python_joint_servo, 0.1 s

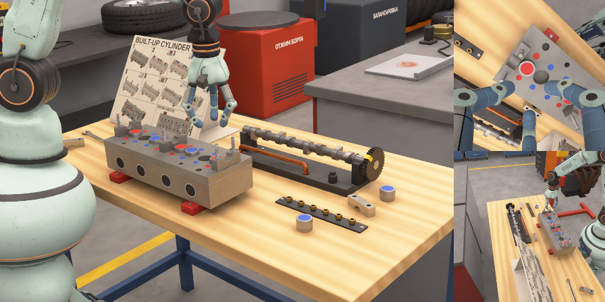R joints 51 9 119 10 47 -155, 244 -303 203, 1 0 -100, -13 99 0, 43, tips 0 -29 146, 26 15 146, -26 15 147. Torso joints 267. Base. Camera -647 -1248 655, 65 66 -38, 69 -72 -6
arm.servo_j([0.892, 0.156, 2.082, 0.173, 0.815, -2.709])
arm.gripper.move(0.043)
arm.move_thumb(0.000, -0.029, 0.146)
arm.move_index(0.026, 0.015, 0.146)
arm.move_middle(-0.026, 0.015, 0.147)
torso.move(0.267)
base.move(0.000, 0.000, 0.000)

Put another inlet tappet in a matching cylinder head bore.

arm.servo_j([0.963, 0.288, 1.938, 0.166, 0.833, -2.737])
arm.move_index(0.027, 0.015, 0.146)
arm.move_middle(-0.026, 0.016, 0.147)
